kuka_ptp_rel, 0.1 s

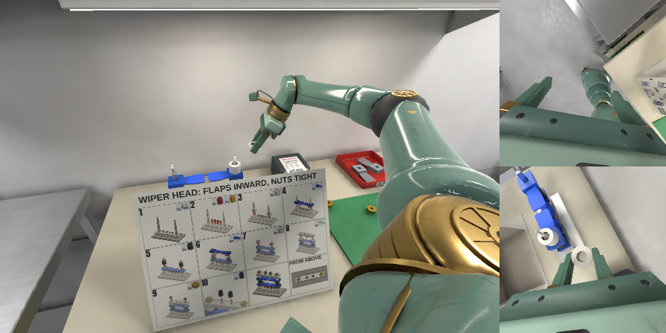R joints 103 75 -105 65 -82 80 -81, 511 -552 199, 38 33 -86, 65 -76 -1, 35. L joints 145 52 -118 98 163 -123 84, 425 304 402, 0 0 -100, 0 -100 0, 110. Torso joints 394. Base. Head -49 35. Camera 106 -66 567, 54 -61 -58, -75 -66 0

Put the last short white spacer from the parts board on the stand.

R: PTP_REL {A1 0.20, A2 -2.60, A3 0.56, A4 0.54, A5 -0.58, A6 0.18, A7 1.96}
R: GRIP(0.9)
